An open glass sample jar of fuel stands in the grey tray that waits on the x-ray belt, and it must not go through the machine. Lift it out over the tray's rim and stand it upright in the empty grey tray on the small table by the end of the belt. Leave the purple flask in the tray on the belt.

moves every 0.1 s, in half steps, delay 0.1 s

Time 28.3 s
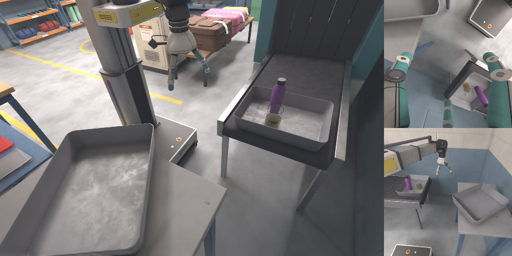C543 R487582405500600500552500586142t500418647i571541647m429541647e475521427

hold
R505500503t500504500i497498500m503498500
R514500506500498500500t500507500i494497500m506497500
R529500512500496500500t500510500i491495500m509495500
R546500518500492500500t500510500i491495500m509495500
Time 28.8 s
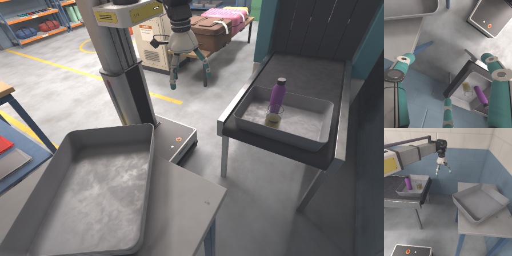C543 R489582406500600500551500586137t500423647i566538647m434538647e476521428

R565500528500490500500t500509500i492495500m508495500
R583500536500488500500t500504502i492495502m508495502
R593500541499486499500t500494500i501500500m499500500
R597500542499484499500t500496499i500500499m500500499
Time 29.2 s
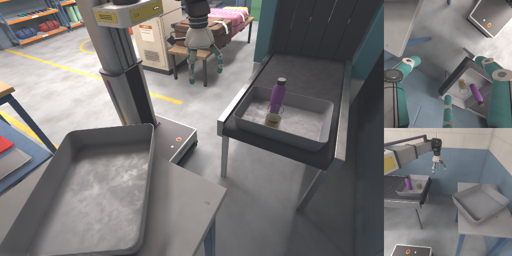C543 R504582413499600500544500590116t500432648i556533648m444532648e487521432

R598500541500486500500t500501499
R598500541501486499500t500506499
R600500543501486499500t500513501i487493501m513493501
R598500544500484500500t500502500i499500500m501500500
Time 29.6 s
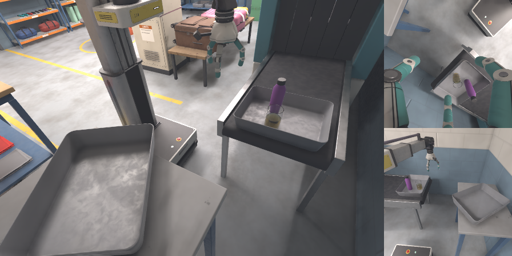C543 R524582421500600500534500594117t500433647i557533647m443533647e505521440

R600500543500484500500t500499500i501501500m498501500
R598500541501486499500
R598500541501486499500
R598500541500484500500i502501500
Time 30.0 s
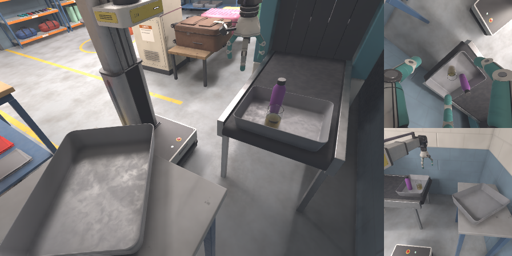C543 R545582431500600500524500597115t500434647i556532647m443533647e524521447

R600500543500484500500
R598500544500486500500
R597500542500486497500
R598500541500486497500
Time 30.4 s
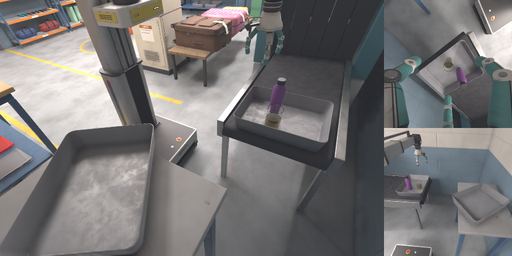C543 R566582440499600500513500599116t500434647i557533647m443533647e544521454

R597500540500486500500
R595500541500484500500
R584500537500486500500
R570500531501490499500
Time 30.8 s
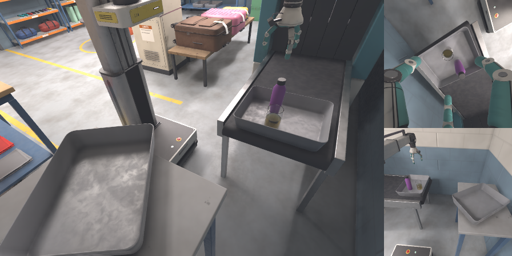C543 R587582449500600500502500600116t500434647i557533647m443533647e563521461

R551500521501492499500
R533500513
R517500507500498500500
hold
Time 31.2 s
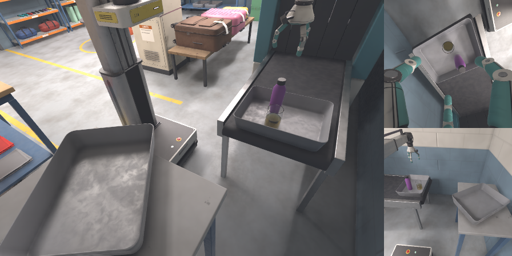C543 R597582453500600500497500600116t500434647i557533647m443533647e574521464

R500500500
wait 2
R500502500
R499508499e499508499
R499518499e499518499
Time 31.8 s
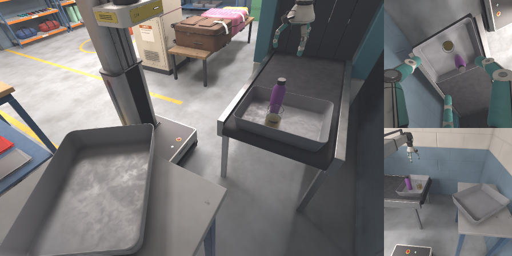C543 R597582453500600500497500600116t500434647i557533647m443533647e574521465

R500526500e500526500
R500534500e500534500
R500542500e500540500
R500550500e500544500
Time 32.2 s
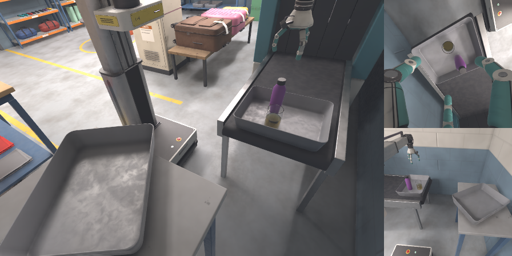C543 R597587453500600500497500600116t500434647i557533647m443533647e574526465

R500558500e500546500
R500558500e500546500
R500558500e500546500
R500560500e500546500
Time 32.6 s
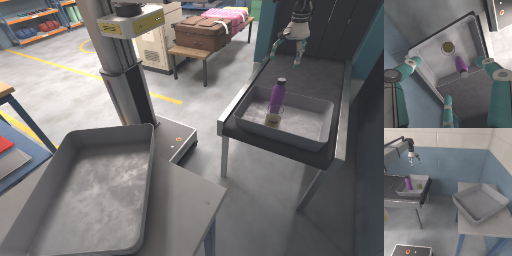C543 R597597453500600500497500600116t500434647i557533647m443533647e574536465

R500558500e500546500
R500558500e500546500
R500558500e500546500
R500558500e500546500
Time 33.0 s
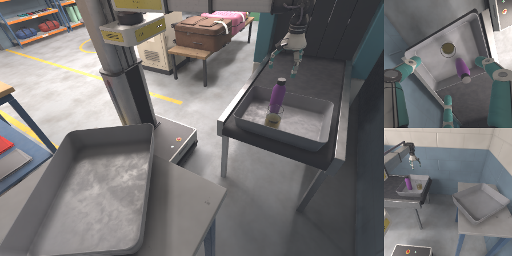C543 R597607453500600500497500600116t500434647i557533647m443533647e574546465

R500558500e500546500
R500558500e500546500
R500558500e500546500
R500558500e500546500
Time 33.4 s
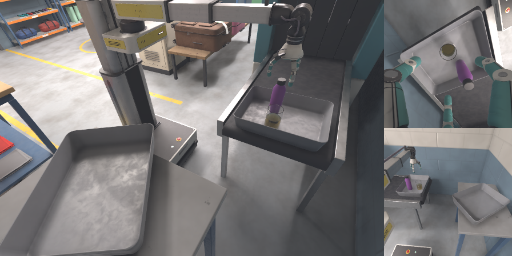C543 R597617453500600500497500600116t500434647i557533647m443533647e574556465

R500558500e500546500
R500560500e500546500
R500558500e500546500
R500558500e500546500
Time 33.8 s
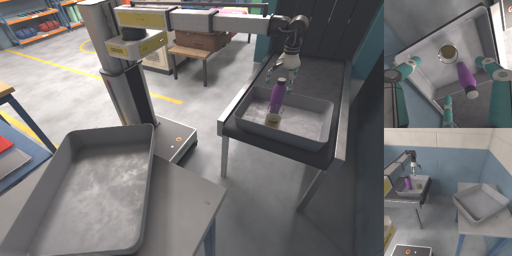C543 R597627453500600500497500600116t500434647i557533647m443533647e574566465

R500558500e500546500
R500558500e500546500
R500560500e500546500
R500558500e500546500
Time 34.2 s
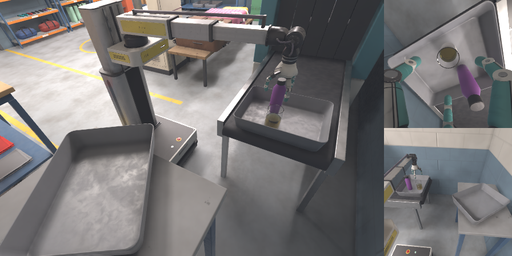C543 R597637453500600500497500600116t500434647i557533647m443533647e574576465

R500558500e500546500
R500558500e500546500
R500554500e500546500
R499548499e497546500
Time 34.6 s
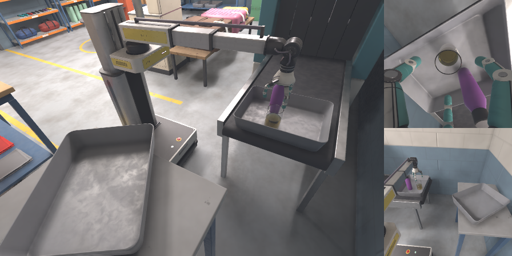C543 R597647453500600500497500600116t500434647i557533647m443533647e574586465

R499536499e497536500
R500522500e500522500
R500508500
hold
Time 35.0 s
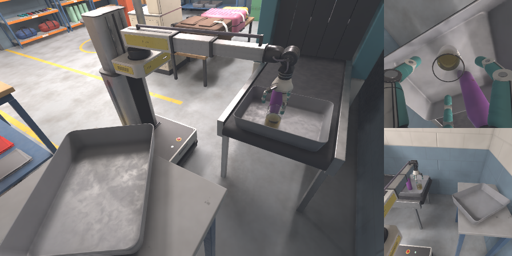C543 R597655453500600500497500600116t500434647i557533647m443533647e574593464

hold
hold
R500504500
R500518500e499518501
R500536500e499534501
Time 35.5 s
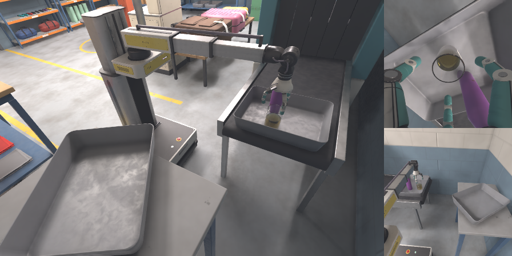C543 R597655453500600500497500600116t500434647i557533647m443533647e574594464

R500552500e499544501
R500558500e499546501
R500558500e499546501
R500558500e500546500
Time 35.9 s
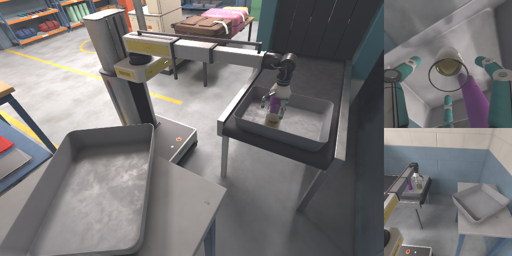C543 R597664453500600500497500600116t500434647i557533647m443533647e574603464

R500552500e499546501
R500538500e499538501
hold
hold
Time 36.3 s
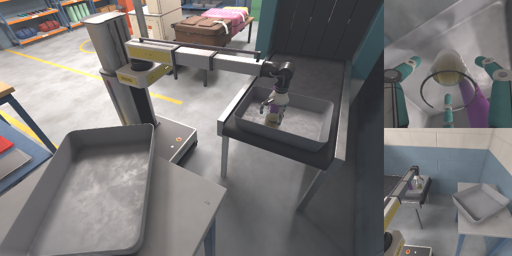C543 R597674453500600500497500600116t500434647i557533647m443533647e574612464

hold
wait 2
Rt500504500i498499500m502499500
Rt500507500i495497500m505497500
Rt500510500i493496500m508496500
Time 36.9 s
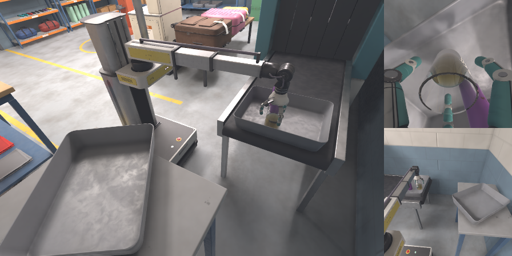C543 R597674453500600500497500600114t500436647i557533647m443533647e574612464

Rt500510500i491495500m510495500
Ri490494500m510494500
Rt500504500i490494500m510494500
Rt500504500i490494500m510494500
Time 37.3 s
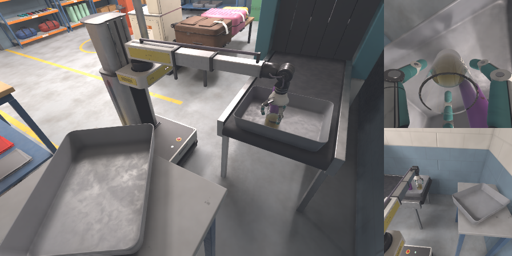C543 R597674453500600500497500600091t500446647i546527647m454527647e574612464

Rt500505500i490494500m510494500
Rt500507500i496497500m504497500
Rt500508500i501500500m499500500
Rt500505500m499501500
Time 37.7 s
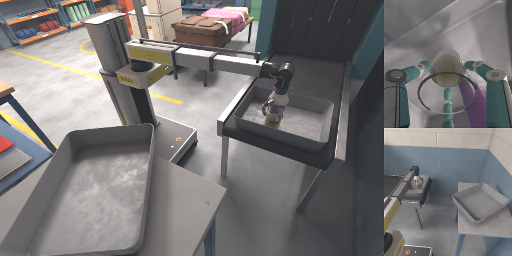C543 R597674453500600500497500600076t500452647i540522647m460522647e574612465

Rt500503499i494497499m506497499
Rt500512497i478488494m521488494
Rt500523494i466481488m534481488
Rt500528492i462479484m537480484
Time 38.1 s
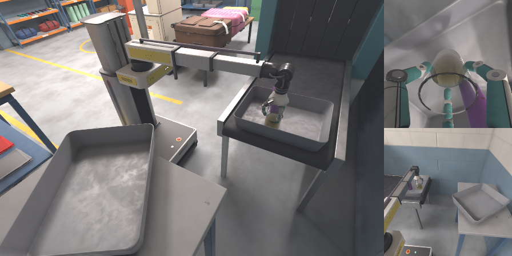C543 R597674453500600500497500600073t500455646i539522646m461521646e574612464

Ri463480485
Rt500527492i464481485m536482485
Rt500526493i465481486m535483486
Rt500525493
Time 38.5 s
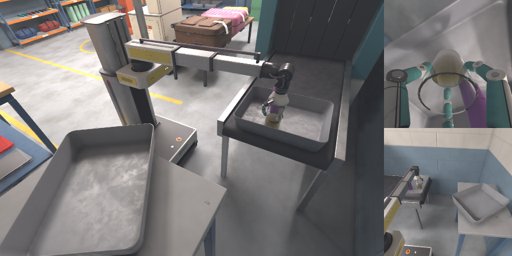C543 R597674453500600500497500600072t500456646i539522646m462521646e574612464

Ri466482487m534483487
R499494501
R499484501e499486501
R500474500e500476500
